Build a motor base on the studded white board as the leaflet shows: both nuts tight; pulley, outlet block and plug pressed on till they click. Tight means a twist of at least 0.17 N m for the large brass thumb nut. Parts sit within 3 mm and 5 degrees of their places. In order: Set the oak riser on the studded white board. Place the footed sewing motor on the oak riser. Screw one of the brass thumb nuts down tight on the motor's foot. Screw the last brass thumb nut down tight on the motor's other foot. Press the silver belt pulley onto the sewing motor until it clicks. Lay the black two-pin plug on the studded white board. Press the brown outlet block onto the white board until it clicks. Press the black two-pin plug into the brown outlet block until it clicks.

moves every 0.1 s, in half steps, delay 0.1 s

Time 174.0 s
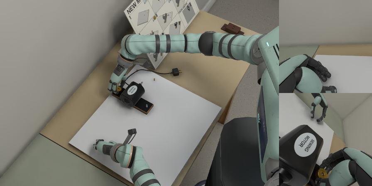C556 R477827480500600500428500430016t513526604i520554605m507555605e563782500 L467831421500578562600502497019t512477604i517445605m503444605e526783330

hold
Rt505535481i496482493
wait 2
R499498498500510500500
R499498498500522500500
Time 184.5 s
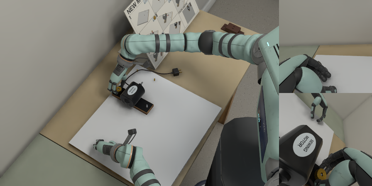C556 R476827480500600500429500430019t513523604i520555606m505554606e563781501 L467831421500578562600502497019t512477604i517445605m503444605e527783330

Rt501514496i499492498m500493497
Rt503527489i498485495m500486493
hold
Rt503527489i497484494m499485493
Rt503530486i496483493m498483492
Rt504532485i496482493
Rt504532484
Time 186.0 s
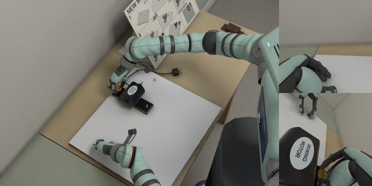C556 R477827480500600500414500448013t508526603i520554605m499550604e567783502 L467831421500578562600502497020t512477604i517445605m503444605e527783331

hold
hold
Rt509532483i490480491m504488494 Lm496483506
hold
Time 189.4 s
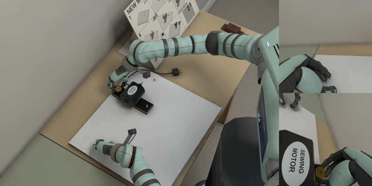C556 R476827481499600500404499471022t511522604i519561606m503552604e570784503 L467831421500578562600502497019t512477604i517445605m503444605e527783330

Rt501494501i501503500m502514501
Rt502496501i501498500m502505501
Rt502497501m501500501
hold
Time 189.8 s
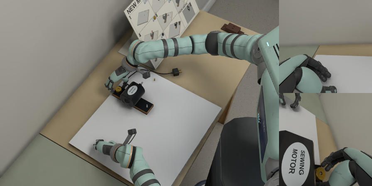C556 R476827481499600500404499470033t511517605i520562605m505563606e569784503 L467831421500578562600502497019t512477604i517445605m503444605e527783330

Rt503497500
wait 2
R501494496499500498500t503491500i500505500m500505500
R502488491t503489500i500506500
R500476492t503488500
R499464496t503489500 Lm496481506
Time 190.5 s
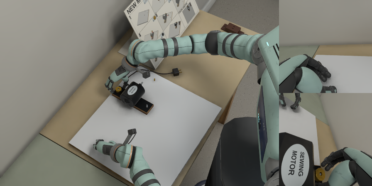C556 R476826480500600500405500470039t512515604i520566605m505566606e569784503 L467831421500578562600502497019t512477604i517445605m503445605e527783330

R500456500t501491500
R500454500t500495500
R499460498t498501500
R498470499t498506500
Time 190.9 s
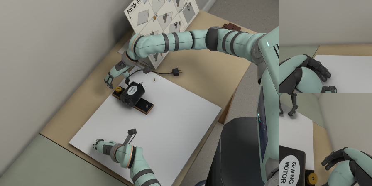C556 R477816480500600500405500470051t515504604i520568605m505568606e568780506 L467831421500578562600502497019t512477604i517445605m504444605e527783330

hold
Rt499504500
R498500501
hold
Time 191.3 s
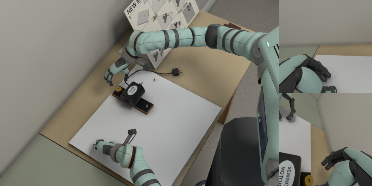C556 R477813480500600500405500470045t513510604i520568605m505568606e568779506 L467831421500578562600502497019t512477604i517445605m504444605e527783330

hold
R498500499
Ri500501500m500500499
Rt500496501i499506501m499491496
Rt500488501i496514501m499477483
Rt500483499i495517499m500472468
Rt500484498i494513497m501480466
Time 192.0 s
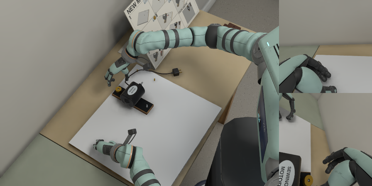C556 R477813480500600500405500470050t513502606i518580607m504550594e568779506 L467831421500578562600502497019t512477604i517445605m504444605e527783330

hold
hold
Rm500500495
hold
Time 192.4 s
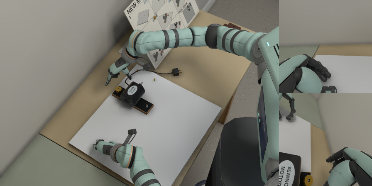C556 R477813480500600500405500470059t513489603i513587605m505536565e568779506 L467831421500578562600502497019t512477604i517445605m504444605e527783330

Lm495482505
Rm500500499
hold
hold
hold
hold
hold
hold
hold
hold
hold
hold
hold
hold
hold
hold
hold
hold
hold
hold
hold
hold
hold
hold
hold
hold
hold
hold
Lm496482505
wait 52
Lm495482505
hold
hold
hold
hold
hold
hold
hold
hold
hold
hold
Lm496482505
hold
hold
hold
hold
hold
hold
hold
hold
hold
hold
hold
hold
hold
hold
hold
hold
hold
hold
hold
hold
hold
hold
hold
hold
hold
hold
hold
hold
hold
hold
hold
hold
hold
hold
hold
hold
hold
hold
hold
hold
hold
hold
hold
hold
hold
hold
R497498505500504500500t500510502i500495501
R498498513502510499500t500515502i500489501
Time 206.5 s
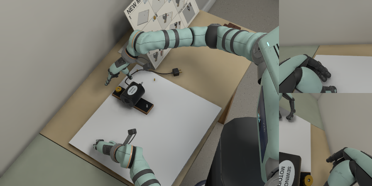C556 R477813481500600500404500471057t513491604i513585605m505537563e568779506 L467831421500578562600502497019t512477604i517445605m503444605e527783330

R501498523504516501500t500515501i500489500
R501500531506520500500t500510500i500493499
R501500539508526500500t500509499i500493499
R501500544509532502500t500501500i500498500
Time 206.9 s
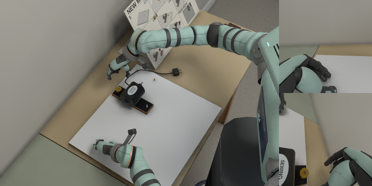C556 R477813488500600504401501487034t513507605i513572605m505537563e570778508 L467831421500578562600502497019t512477604i517445605m503444605e527783330

R501500546511534501500t500510499i500489499m500500499
R502504548510534499500t500501500i500498500m500500499
R502508548510532499500t500503500i500496500m500499500
R502508548510532499500t501509499i501490499m500500499
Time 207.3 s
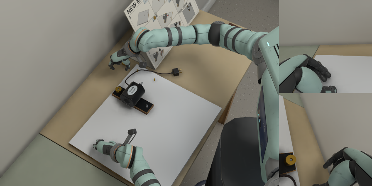C556 R478814498501599511401500512027t513512605i513567605m505537562e571778508 L467831421500578562600502497019t512477604i517445605m503444605e527783330

R502510548510534497500t502525495i503474494m500500498
R502514548510534497500t500502500i500498500m500500501
R501516546510532497500t499492501i499510502
R501518546509532495500
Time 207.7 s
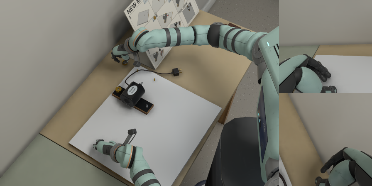C556 R479817509507598516407500537014t513520604i514558605m505536562e570779507 L467831421500578562600502497019t512477604i517445605m503444605e527783330

R500516542509528495500
R500514534507524496500
R499510523506518498500
R498506515504512499500
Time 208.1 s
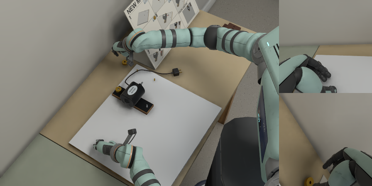C556 R480820517512597519415501552023t512514604i513564606m505536563e568780505 L467831421500578562600502497019t512477604i517445605m503444605e527783330

R498502509
hold
hold
hold
R500508500
